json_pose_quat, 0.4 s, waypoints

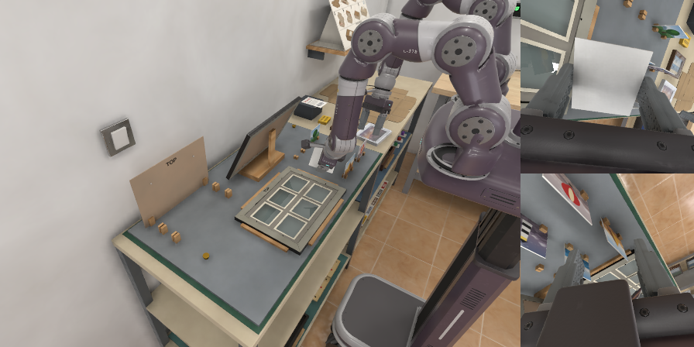R 349 -175 170, 1 34 -94, -90 40 14, 62. L 421 70 145, 39 -54 -75, 11 -78 62, 75. Base. Camera 121 913 758, 44 -65 -62, -83 -56 0
{"right": {"position": [0.349, -0.175, 0.170], "rotation": [0.095, -0.527, 0.832, 0.144], "gripper": 0.062}, "left": {"position": [0.421, 0.070, 0.145], "rotation": [0.312, 0.927, 0.117, 0.170], "gripper": 0.075}, "base": [0.000, 0.000, 0.000]}

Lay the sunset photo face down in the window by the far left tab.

{"right": {"position": [0.325, -0.210, 0.145], "rotation": [0.136, -0.685, 0.713, 0.069]}, "left": {"position": [0.452, 0.172, 0.130], "rotation": [0.124, 0.890, 0.405, 0.171], "gripper": 0.073}}
